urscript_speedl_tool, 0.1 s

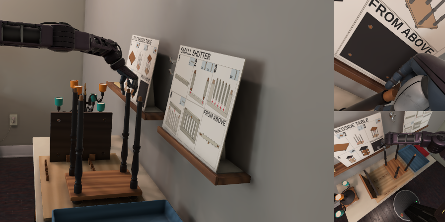R -133 293 1527, 0 100 -1, 99 0 14, 17, tips 11 18 104, 13 59 106, 5 37 57, -8 33 51, -18 33 45. Base. Camera 707, 2 23 97, 100 -9 0

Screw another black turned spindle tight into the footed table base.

speedl(in_tool([-0.003, -0.007, 0.000, 0.01, -0.06, -1.62]), a=5)
rq_move(204)
set_thumb([0.000, 0.000, 0.000])
set_index([0.000, 0.000, 0.000])
set_middle([0.000, -0.001, 0.015])
set_ring([0.000, 0.000, 0.000])
set_little([-0.003, -0.001, 0.013])
set_base([0.000, 0.000, 0.00])
